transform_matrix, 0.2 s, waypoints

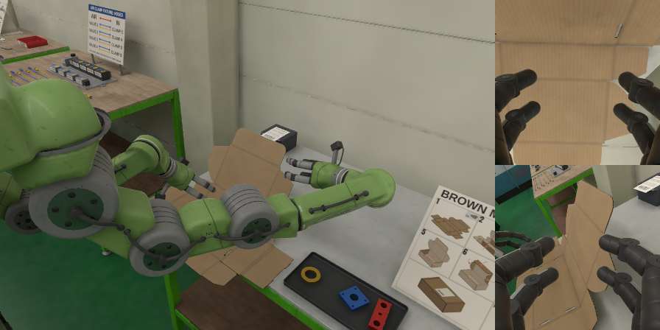R 649 -215 1060, 19 94 -29, 89 -29 -35, 42, tips 18 -29 147, 18 29 147, -18 29 147, -18 -29 147. L 501 41 946, 64 0 -77, 0 100 0, 79, tips 18 47 146, 18 -48 147, -18 -48 147, -18 48 146. Base. Camera -73 -671 1614, 63 56 -54, 67 -75 0
right matrix: 0.410 0.892 0.188 0.649 0.194 -0.287 0.938 -0.215 0.891 -0.348 -0.291 1.060; gripper: 0.042; thumb: 0.018 -0.029 0.147; index: 0.018 0.029 0.147; middle: -0.018 0.029 0.147; ring: -0.018 -0.029 0.147
left matrix: -0.772 0.003 0.635 0.501 0.001 1.000 -0.003 0.041 -0.635 -0.002 -0.772 0.946; gripper: 0.079; thumb: 0.018 0.047 0.146; index: 0.018 -0.048 0.147; middle: -0.018 -0.048 0.147; ring: -0.018 0.048 0.146
base: 0.000 0.000 0.000

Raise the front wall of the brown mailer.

right matrix: 0.171 0.980 0.104 0.638 0.430 -0.169 0.887 -0.216 0.886 -0.107 -0.450 1.048; gripper: 0.052; thumb: 0.018 -0.034 0.147; index: 0.018 0.035 0.147; middle: -0.018 0.034 0.147; ring: -0.018 -0.035 0.147
left matrix: -0.918 0.003 0.396 0.518 0.003 1.000 0.000 0.042 -0.396 0.001 -0.918 0.908; middle: -0.018 -0.047 0.147; ring: -0.018 0.048 0.147
